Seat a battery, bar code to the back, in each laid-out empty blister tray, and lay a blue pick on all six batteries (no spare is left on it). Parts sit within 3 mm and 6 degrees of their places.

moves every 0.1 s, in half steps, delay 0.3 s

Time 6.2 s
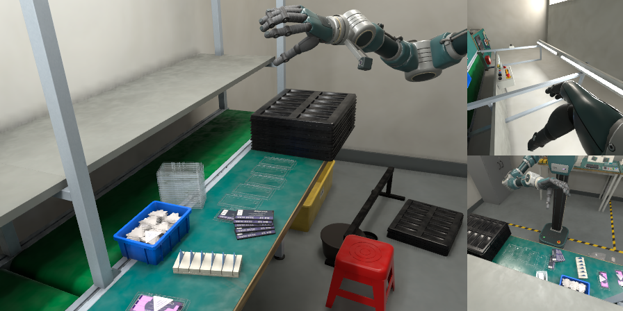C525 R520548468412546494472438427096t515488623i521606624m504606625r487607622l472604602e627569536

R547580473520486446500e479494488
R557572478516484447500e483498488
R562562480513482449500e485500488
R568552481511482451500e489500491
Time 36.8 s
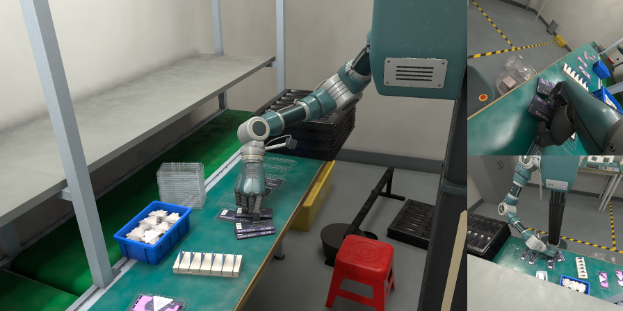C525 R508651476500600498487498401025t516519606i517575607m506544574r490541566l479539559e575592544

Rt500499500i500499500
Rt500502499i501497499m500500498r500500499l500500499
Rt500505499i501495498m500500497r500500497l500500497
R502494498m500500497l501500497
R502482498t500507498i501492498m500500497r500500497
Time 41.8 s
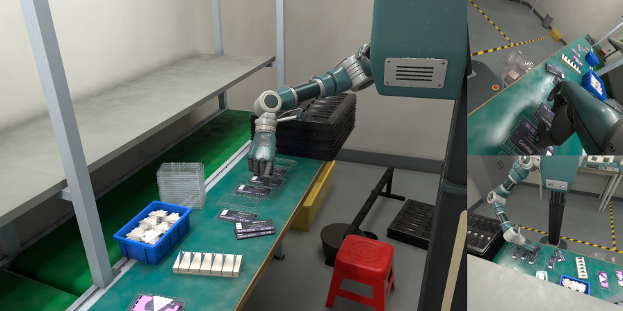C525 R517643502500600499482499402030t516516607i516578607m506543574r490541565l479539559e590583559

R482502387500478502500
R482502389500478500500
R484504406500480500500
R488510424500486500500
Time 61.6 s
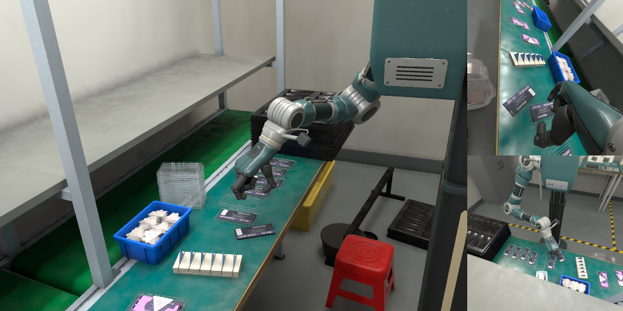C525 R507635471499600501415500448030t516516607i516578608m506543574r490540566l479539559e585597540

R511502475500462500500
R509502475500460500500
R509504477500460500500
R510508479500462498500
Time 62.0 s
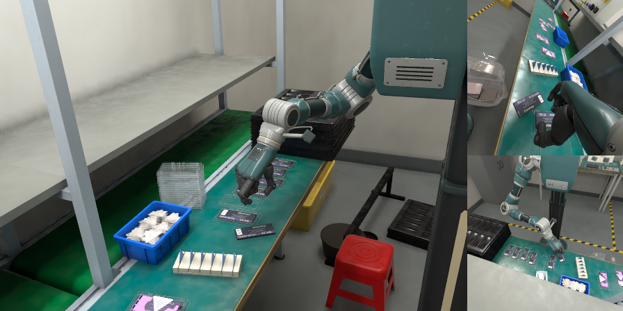C525 R509635466499600501432500426030t516516607i516578607m506543574r490540566l479539559e580594543

R510512479500462498500
R508516481500462500500
R506520485500460500500
R503522488500460500500
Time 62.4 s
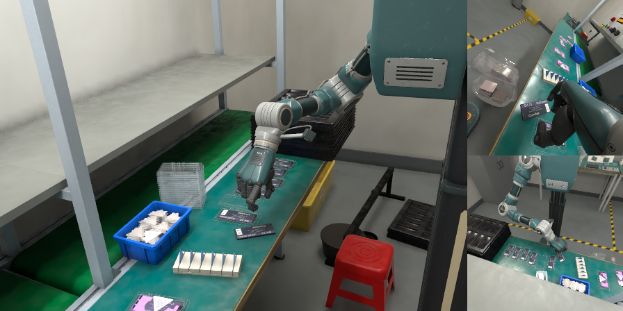C525 R510636462500600500455500411030t516516607i516578607m506543574r490540566l479539559e573591544

R503522492500462500500
R503522494500462500500
R502524496500460498500
R500522496500462498500
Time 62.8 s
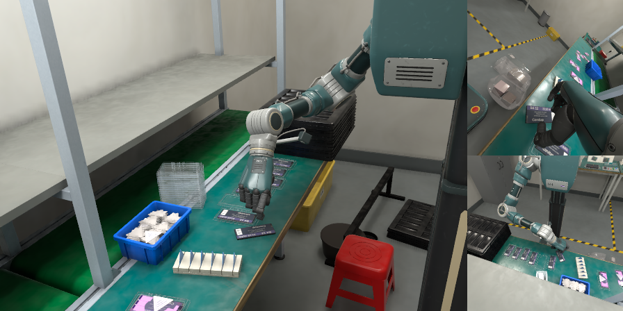C525 R511641459499600500481500402030t516516607i516578607m506543574r490540566l479539559e567589542

R500520498500468500500
R500516498500474500500
R502514498500482500500
R502512498500490500500
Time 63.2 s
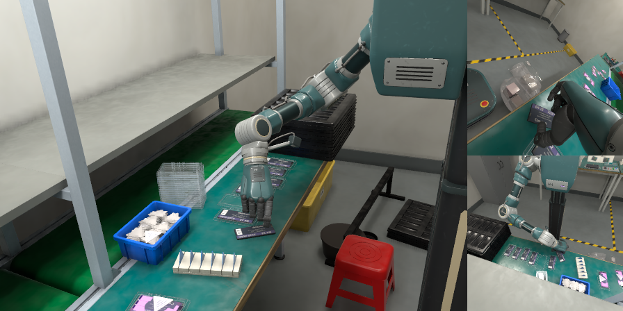C525 R512645459500600500508500400030t516516607i516578607m506543574r490540566l479539559e561587540

R502508498
R500506498
hold
hold
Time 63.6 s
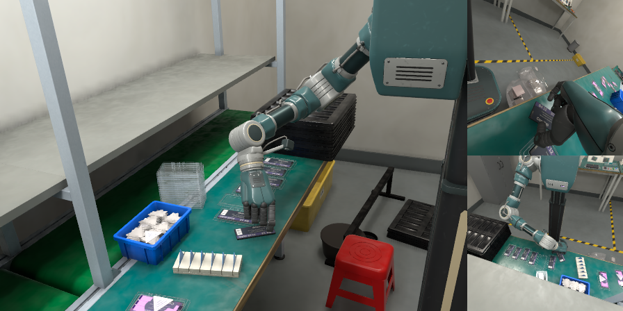C525 R512648459500600500519500402030t516516607i516578607m506543574r490540566l479539559e560587538

hold
R502512498
R502522498
R502522498
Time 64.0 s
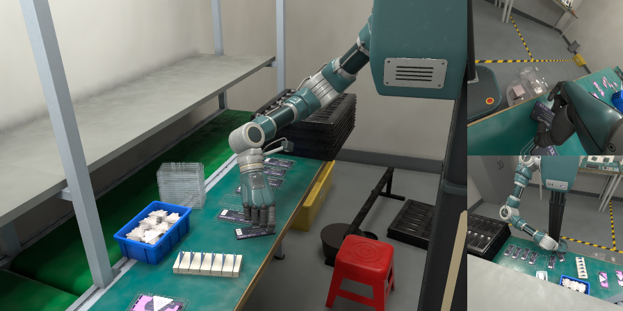C525 R512649459500600500519500402030t516516607i516578607m506543574r490540566l479539559e560588538

R500512498
hold
R500502498
hold
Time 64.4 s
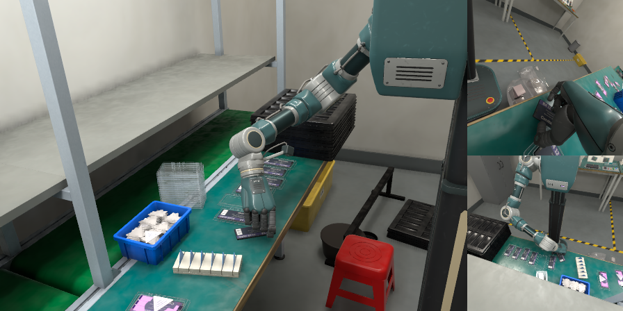C525 R512652459500600500519500402030t516516607i516578607m506543574r490540566l479539559e561589537

hold
Rt500502500i500497500
R502500498t501505499i501495500
hold
Rt501504500i501495500
Rt500503500i500495500
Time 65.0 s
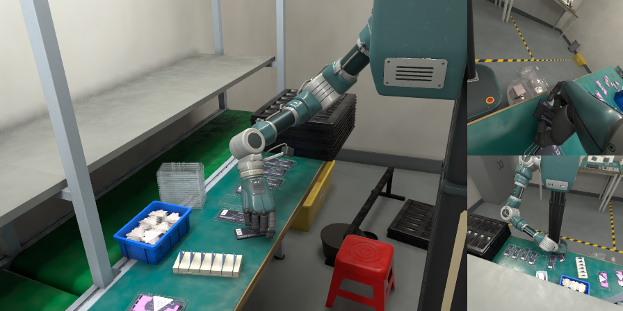C525 R512653459500600500519500402026t516518607i516576608m506543574r490540566l479539559e561589537

Rt500499500i499500500
Rt499501499i500497498m500500499r500500499l500500499
Rt500505498i501493497m500500497r500500497l500500497
Rt500508498i501491497l501500497
R500496498m500500497r500500497
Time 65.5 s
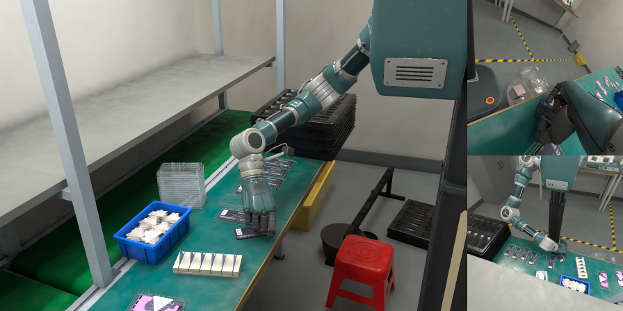C525 R512653459500600500519500402023t517520606i517573608m506543574r490540566l479539559e561589537

R500490498t501510498i502489497m500500497r500500497l501501498
R500480496m500500497l501501498
R500472496m500500497r500500497l500500498
R499462506500506500500t500510497m500500497l500500498e496484520
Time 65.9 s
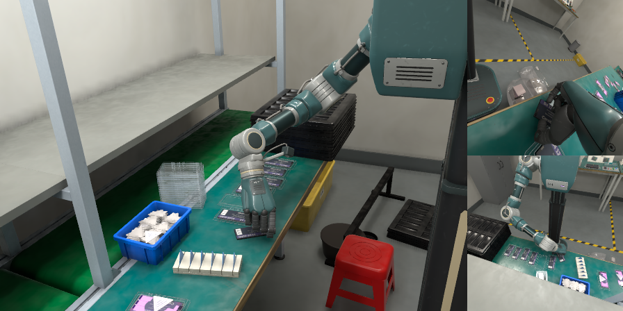C525 R512652459500600500519500402023t517520607i517572607m506544571r490540562l479539556e561589537

R496460522500514500500m500500497r500501497l500500498
R487470543500524500500
R481484562500534500500m500500497r500501498l500501498
R478492572500538500500
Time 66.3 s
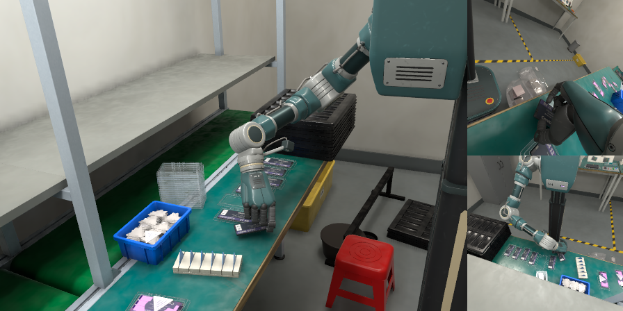C525 R511646460500600500516500401023t517520607i517572608m506544567r490540559l479540553e561586541

R480498574500538500500
R480500572500538500500m500501499r499501499l500501499
R480502570502538500500
R482502560502534500500
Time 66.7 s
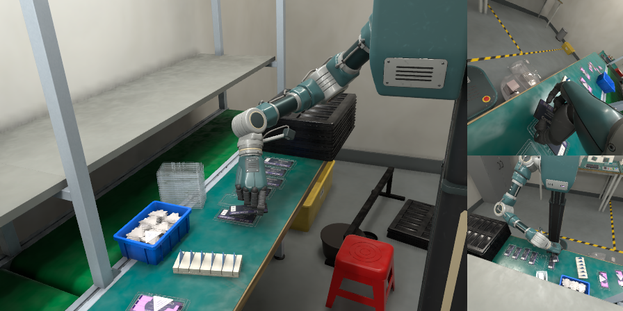C525 R508643473500600500493500400023t517520607i517572608m506544563r490541557l478541551e568584549

R485504549500526500500r500502499
R490508533500518500500
R494510519500510500500
R497510508502504500500
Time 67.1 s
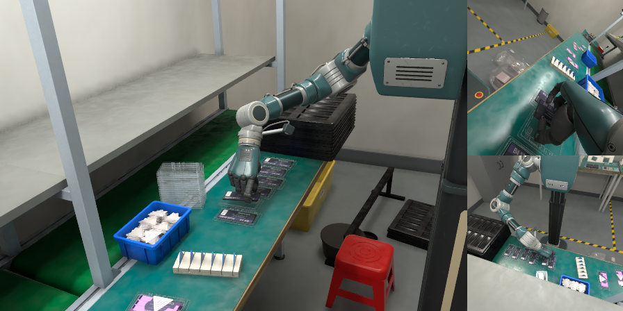C525 R504643486500600500469500405023t517520607i517572608m506545563r490542556l478542551e575582555

R500506502
hold
hold
hold
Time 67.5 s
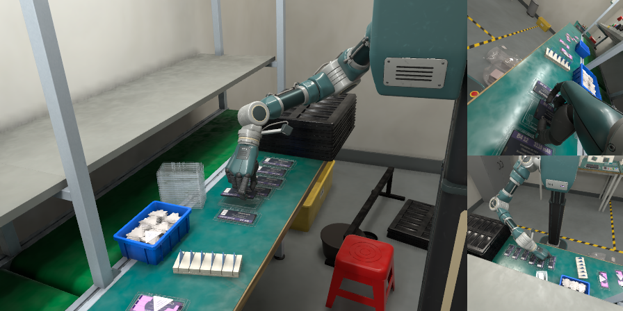C525 R502645491500600500462500407023t517520607i517572608m506545563r490543555l478542550e577582555

R502516498500502502500
R502532496498502504500
R502532496
R500516498
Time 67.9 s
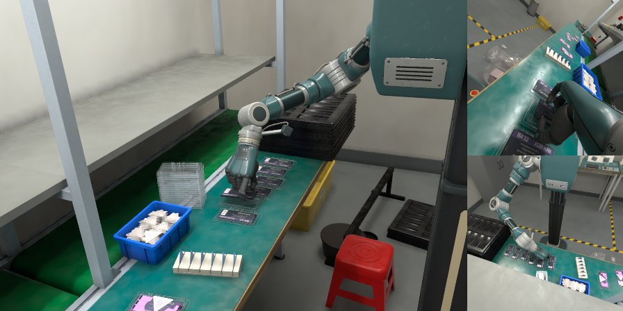C525 R502646491500600500462500407023t517520607i517572608m506545563r490543555l478542550e577583555

R500506498
hold
hold
hold
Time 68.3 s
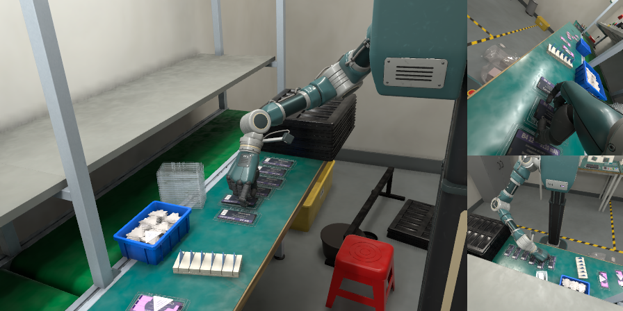C525 R502651491499600499462499408023t517520607i517572608m506545563r490543555l478542550e578584553

R502498498502500502500t500505498i500495498
R502498496504500502500t500500499i500499500
Rt500499500i500501500
Rt500498500i500502500
R500498498t500497501i500504500m500500501
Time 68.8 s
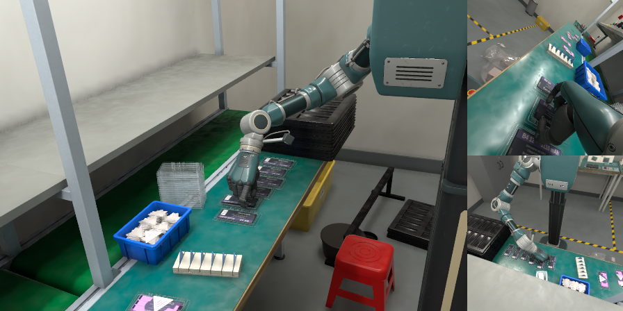C525 R503651491498600500462499408023t517520607i517572608m506545563r490543555l478542550e578584554

R500496498500498500500t499496501i499506500m500499505r500499502l500499501
R500482498t499497500m500500506r500498506l501498505
R499468494m500500506r500498504l501497505
R494452483m500500506r500498506l501499505
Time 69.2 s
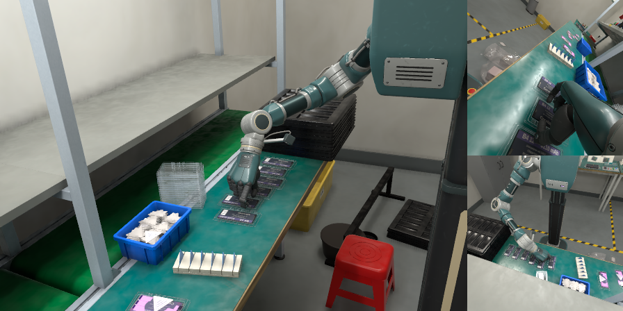C525 R503651490498600501462500408027t517518607i517575608m506545563r490543555l478542551e578584554

R489446471m500499505r500499505l500500504
R486454464r500500505
R486470464r500500502
R489484475r500500501l501500501
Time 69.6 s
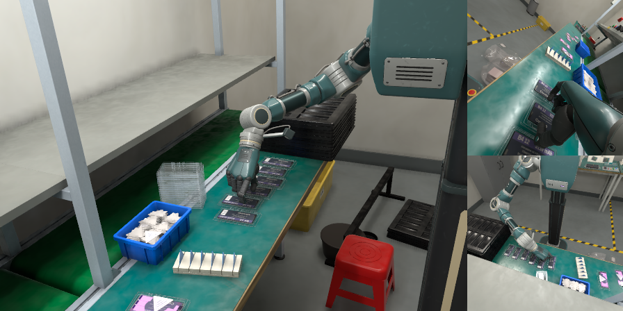C525 R502644489497600500462499407031t516515607i516579608m506544572r490540562l479539557e576583554

R496494485
R499498492
hold
hold
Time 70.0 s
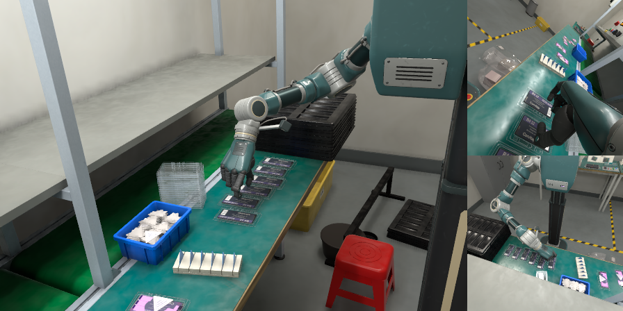C525 R499638483498600501463500407031t516515607i516579608m506543574r490540566l479539559e572583553

hold
Rt500500501i499501502
Rt502496508i499506510
Rt503488514i499516515
Rt498479514i500520512
Rt498479507i501515505
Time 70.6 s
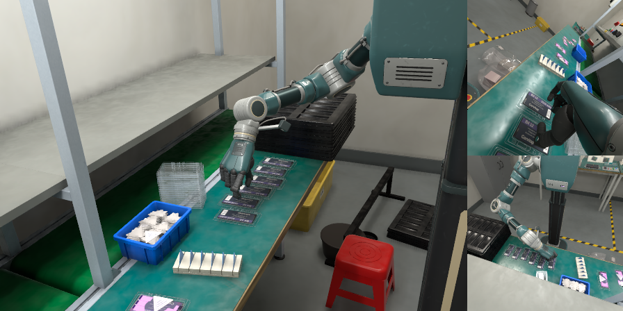C525 R499638482498600500462500407032t516515608i515580610m506543574r490540566l479539559e572583552

Rt499487502
Rt499495500i500504500
Rt499497500
hold
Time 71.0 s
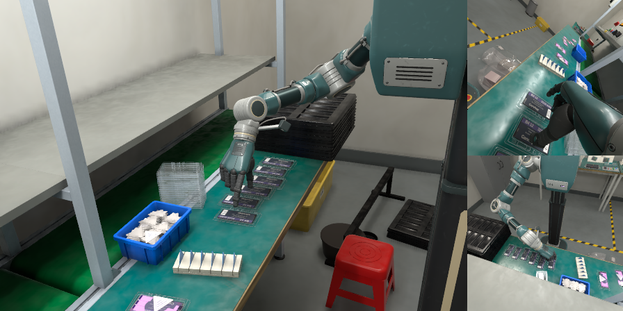C525 R499638482498600500462500407066t516492624i515602624m506543574r490540566l479539559e572583552

hold
hold
hold
R501484494t500511502i500490502
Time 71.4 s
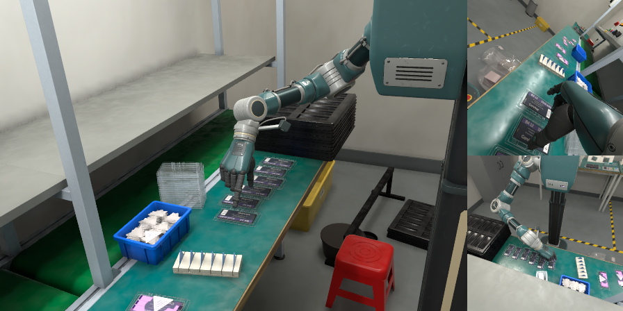C525 R499638482498600500462500407071t515488623i515605624m506543574r490540566l479539559e572583552

R500468484t500516502i500484502
R496462459t500516501i500485501
R495468437500502500500t500512500i500489500
R495478429500514500500t500511500i500490500
R497490435500526500500t500513500i500489500
